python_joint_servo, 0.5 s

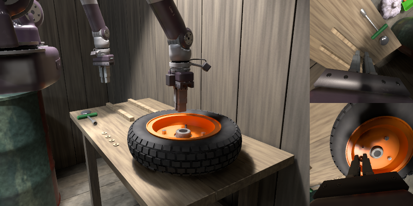R joints -18 49 31 64 0 38 -159, 508 -44 151, -1 -1 -100, -4 -100 1, 12. L joints 41 36 26 93 0 24 1, 359 452 188, 0 0 -100, -67 74 0, 13. Torso joints 830. Base. Camera 142 -721 380, 36 89 -27, 92 -39 -4
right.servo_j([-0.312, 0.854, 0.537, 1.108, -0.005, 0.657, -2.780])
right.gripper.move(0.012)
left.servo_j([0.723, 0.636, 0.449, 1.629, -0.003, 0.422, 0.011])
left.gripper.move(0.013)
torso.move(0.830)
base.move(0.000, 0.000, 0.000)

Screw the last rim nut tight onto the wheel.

right.servo_j([-0.285, 0.977, 0.512, 1.016, -0.015, 0.643, -2.913])
right.gripper.move(0.007)
